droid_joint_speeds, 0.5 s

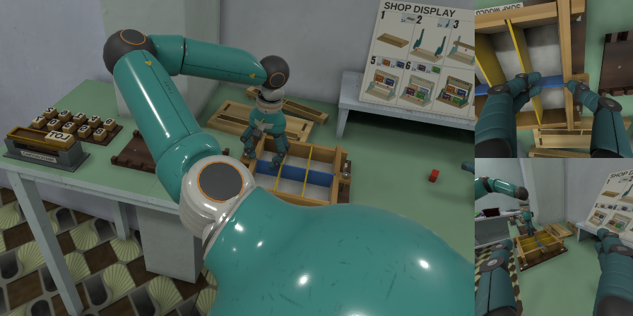R joints 36 46 19 124 108 -64 61, 456 -165 247, 35 93 -7, 94 -35 -1, 126, tips 0 -75 146, 12 74 147, -12 74 147. L joints 123 87 -101 118 -76 75 142, 439 276 82, 0 0 -100, 2 100 0, 39, tips 0 29 145, 12 -27 147, -12 -27 146. Torso joints 421. Base. Camera -293 57 691, 72 29 -63, 40 -91 5

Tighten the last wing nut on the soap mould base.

[0.00, 0.00, 0.00, -0.01, 0.00, 0.00, 0.00, 0.00, 0.000, 0.000, 0.000, 0.000, 0.000, 0.000, 0.000, 0.000, 0.000, -0.05, 0.12, -0.01, -0.12, 0.00, 0.03, 0.14, 0.70, 0.000, 0.001, 0.001, 0.000, 0.000, 0.000, 0.000, 0.000, 0.000, 0.000, 0.000, 0.000, 0.000]
